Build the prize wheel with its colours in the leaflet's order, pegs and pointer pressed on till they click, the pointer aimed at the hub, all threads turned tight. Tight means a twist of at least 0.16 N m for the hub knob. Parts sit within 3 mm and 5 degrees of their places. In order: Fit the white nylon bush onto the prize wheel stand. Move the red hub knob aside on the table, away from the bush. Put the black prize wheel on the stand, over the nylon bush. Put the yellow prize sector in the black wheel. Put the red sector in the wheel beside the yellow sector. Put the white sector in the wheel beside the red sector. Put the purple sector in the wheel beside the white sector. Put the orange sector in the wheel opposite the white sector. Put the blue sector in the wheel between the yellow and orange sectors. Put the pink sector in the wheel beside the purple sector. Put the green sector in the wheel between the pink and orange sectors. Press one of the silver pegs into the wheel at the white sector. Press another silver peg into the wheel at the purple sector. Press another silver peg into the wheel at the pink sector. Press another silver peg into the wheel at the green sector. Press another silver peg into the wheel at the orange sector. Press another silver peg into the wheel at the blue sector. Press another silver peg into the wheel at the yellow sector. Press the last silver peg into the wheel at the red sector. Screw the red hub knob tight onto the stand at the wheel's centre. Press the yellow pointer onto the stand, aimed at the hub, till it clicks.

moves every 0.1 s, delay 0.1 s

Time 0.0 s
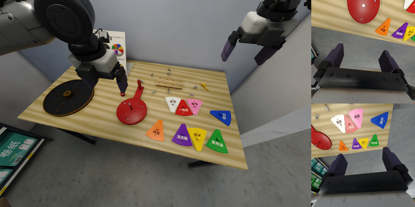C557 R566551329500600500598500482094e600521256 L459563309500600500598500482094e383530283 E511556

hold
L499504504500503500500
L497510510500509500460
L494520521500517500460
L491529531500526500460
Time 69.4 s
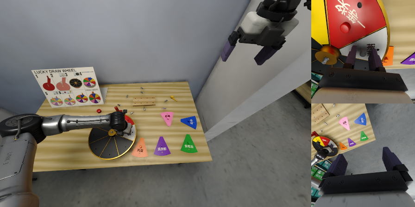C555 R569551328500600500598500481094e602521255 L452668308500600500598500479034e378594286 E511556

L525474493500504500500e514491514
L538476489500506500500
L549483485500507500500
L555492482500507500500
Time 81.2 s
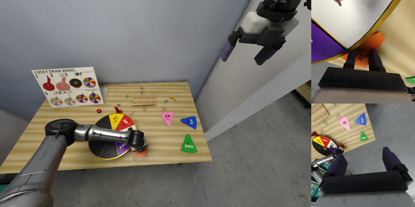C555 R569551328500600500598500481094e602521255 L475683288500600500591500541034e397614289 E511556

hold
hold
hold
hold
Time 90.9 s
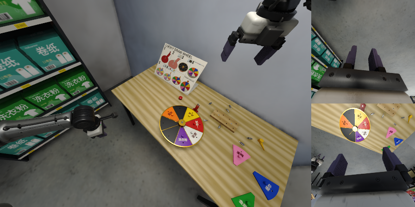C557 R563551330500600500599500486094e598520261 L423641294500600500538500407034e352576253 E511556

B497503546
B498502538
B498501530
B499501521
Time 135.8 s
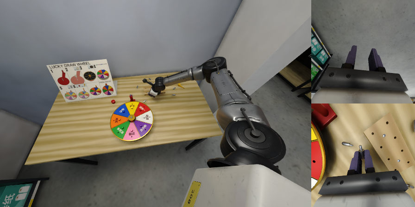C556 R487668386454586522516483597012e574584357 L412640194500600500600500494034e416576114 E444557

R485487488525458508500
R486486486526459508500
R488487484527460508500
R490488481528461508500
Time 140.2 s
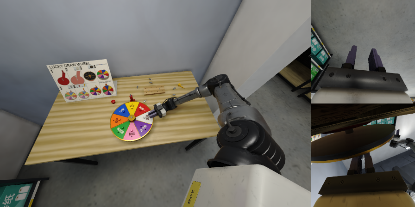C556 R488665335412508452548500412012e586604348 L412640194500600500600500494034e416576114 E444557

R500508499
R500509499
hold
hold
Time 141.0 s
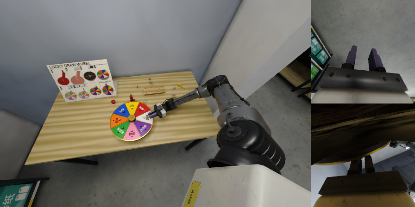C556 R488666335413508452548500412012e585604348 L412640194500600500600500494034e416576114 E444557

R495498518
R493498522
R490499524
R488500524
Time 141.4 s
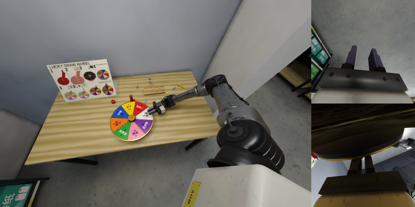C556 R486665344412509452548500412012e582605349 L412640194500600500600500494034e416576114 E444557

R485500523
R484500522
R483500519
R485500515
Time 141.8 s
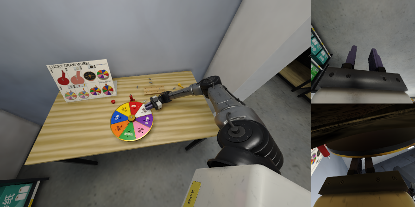C556 R479665353412509452548500412012e575607350 L412640194500600500600500494034e416576114 E444557

R488500510
R492500507
hold
R499500501
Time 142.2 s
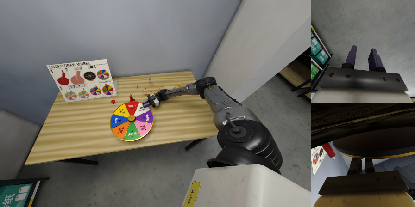C556 R476665357412509452548500412012e572609350 L412640194500600500600500494034e416576114 E444557

hold
hold
R500500500500500500516
hold
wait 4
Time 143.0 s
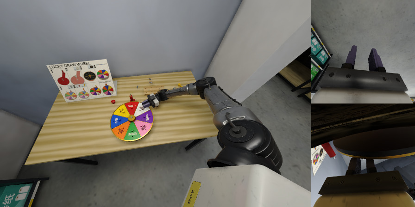C556 R476665357412509453548500412026e572609350 L412640194500600500600500494034e416576114 E444557

hold
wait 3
R502498501
R504495503499501499500
R505491511496505497500e507489504
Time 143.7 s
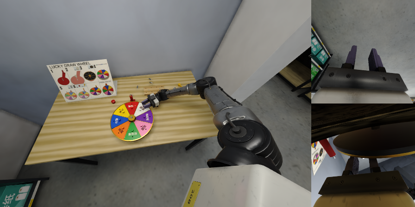C556 R476664357412509453547499412028e573608350 L412640194500600500600500494034e416576114 E444557

R505488520492510495500
R504489534485519490500
R505491544478527486500
R509495550473533484500
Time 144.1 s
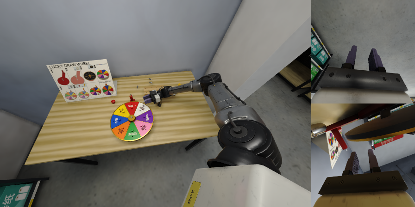C556 R478660370404514475521475405028e578602351 L412640194500600500600500494034e416576114 E444557

R513498552471535483500
R519502550469536484500
R524506547468536486500
R530510541468536488500
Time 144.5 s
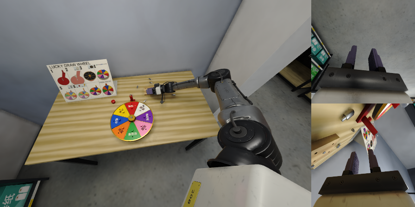C556 R486660391407534514466438429028e585596352 L412640194500600500600500494034e416576114 E444557

R535511536468537489500
R539513529468536490500
R541514524468536490500
R543514517468537491500
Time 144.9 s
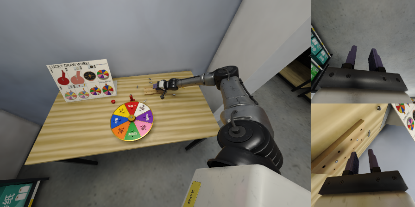C556 R502666404429560537433426492028e591591351 L412640194500600500600500494034e416576114 E444557

R545514510468537491500
R548514503469538491500
R547512497469538491500
R546511490469538490500
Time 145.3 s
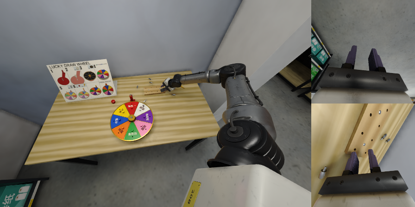C556 R522671406459585535441447560028e595587350 L412640194500600500600500494034e416576114 E444557

R544508485470537490500
R541505480472536489500
R537503478474532490500
R527501481480524492500
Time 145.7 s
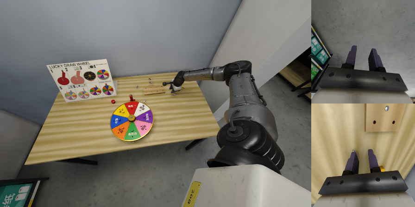C556 R539674398485598510479487597028e598583349 L412640194500600500600500494034e416576114 E444557

R517500487487516494500
R508500494493508497500
hold
hold
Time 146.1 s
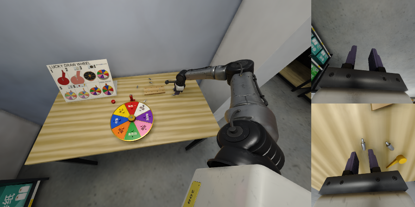C556 R544673394491600499494500600028e599582349 L412640194500600500600500494034e416576114 E444557

hold
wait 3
R500503500
R500507501500499500500
R500512502
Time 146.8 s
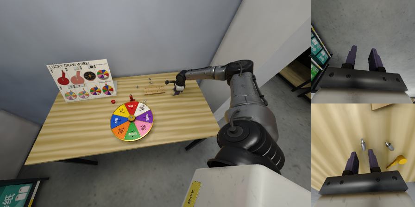C556 R544675395491600499493500600028e598583349 L412640194500600500600500494034e416576114 E444557

R499515502500499500500
R499517501
R500516501500499499500
R500512501
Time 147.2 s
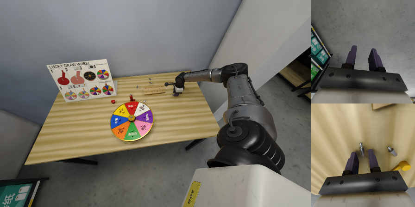C556 R544682395491600499492501600028e595588350 L412640194500600500600500494034e416576114 E444557

R500507501
R500504500
hold
hold
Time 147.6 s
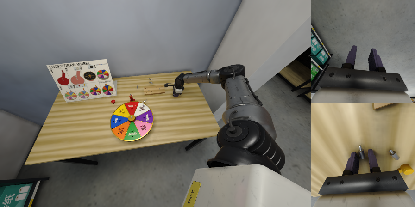C556 R544683396492600499491500600027e595589350 L412640194500600500600500494034e416576114 E444557

R500502500500500501473
hold
hold
hold
hold
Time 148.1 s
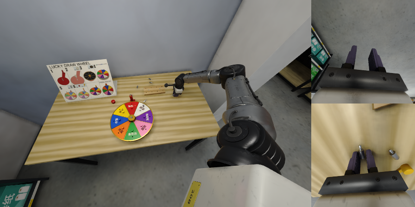C556 R544683396491600499491500600013e595589350 L412640194500600500600500494034e416576114 E444557

hold
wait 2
R500499499
R499495499501499500500
R496490502504494501500
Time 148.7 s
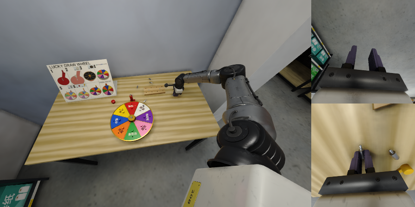C556 R544682395491600500491500600012e595588350 L412640194500600500600500494034e416576114 E444557

R490488505508487503500
R482489508515477506500
R473492510521467508500
R467493508525461509500
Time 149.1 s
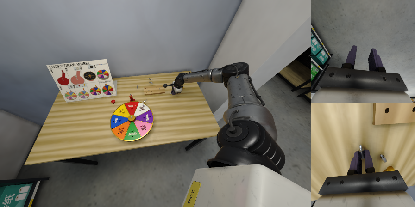C556 R537678399482597515461478589012e597586349 L412640194500600500600500494034e416576114 E444557

R462492504527459509500
R459490498527459509500
R457489493527459510500
R457487486528459510500
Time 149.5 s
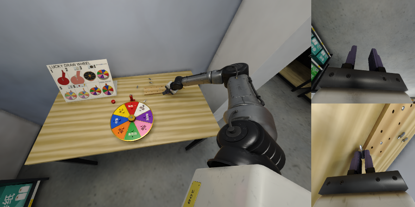C556 R519674399454583532426444537012e597587349 L412640194500600500600500494034e416576114 E444557

R457486480529458511500
R459485473529459511500
R460484467529460512500
R464485460529461513500
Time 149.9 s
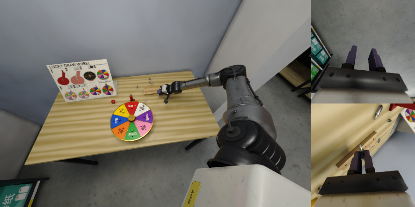C556 R502668388424560525435433465012e596590349 L412640194500600500600500494034e416576114 E444557

R467485455529461515500
R472486450529462516500e495511499
R477486446528462518500
R483488442528463520500
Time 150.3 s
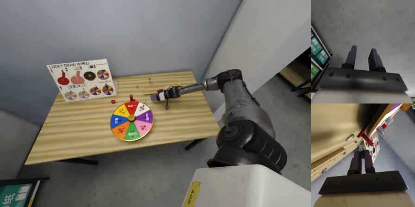C556 R489661367406534496485451414012e594596348 L412640194500600500600500494034e416576114 E444557

R489491440527464522500
R495494442525467522500
R499497449521471521500
R502500463514479515500
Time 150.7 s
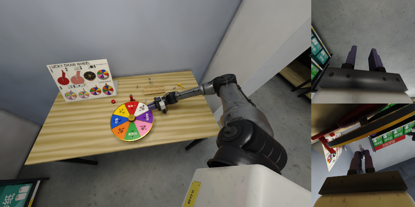C556 R486659343410513459539489409012e591603347 L412640194500600500600500494034e416576114 E444557

R502502478508488509500
R501502491504494504500
hold
hold
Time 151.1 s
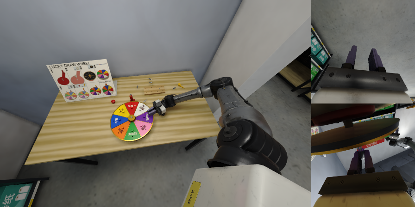C556 R487659337414509449551500414012e590605346 L412640194500600500600500494034e416576114 E444557

hold
R500500500
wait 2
R502501498
R503503497
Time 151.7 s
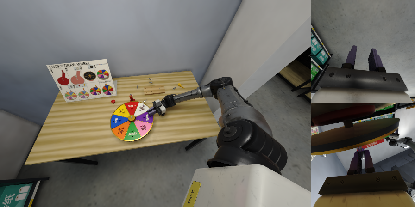C556 R487659337414509450551500414012e590605346 L412640194500600500600500494034e416576114 E444557

R503504496
R503504497
R502504498
R500504500
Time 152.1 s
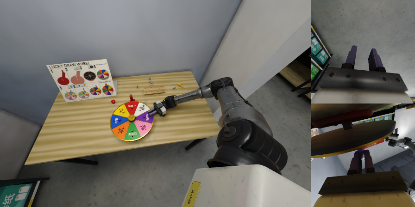C556 R488661335414509450550500414012e591606346 L412640194500600500600500494034e416576114 E444557

R499505500
R499505500
R500506500
R500505500
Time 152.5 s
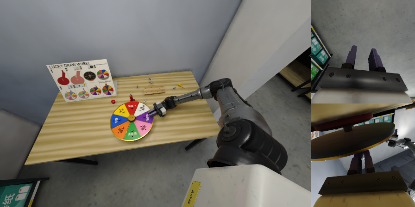C556 R488663335414509450551500414012e590607345 L412640194500600500600500494034e416576114 E444557

R500505500500500500500
R500505500
hold
hold
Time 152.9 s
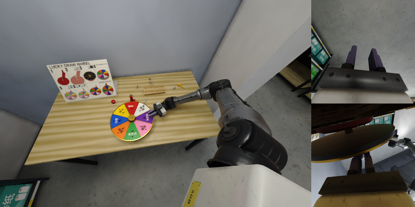C556 R488664336414508449551500414012e589609345 L412640194500600500600500494034e416576114 E444557

hold
R500504499
R500507499e496501501
R500508499
R500509499
hold
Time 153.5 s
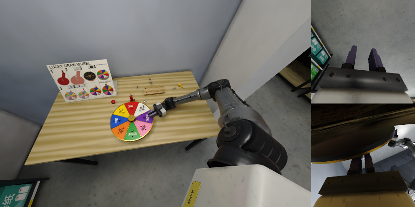C556 R488666336414508449551500414012e588609345 L412640194500600500600500494034e416576114 E444557

hold
hold
R500504499
R500502500
R499501504
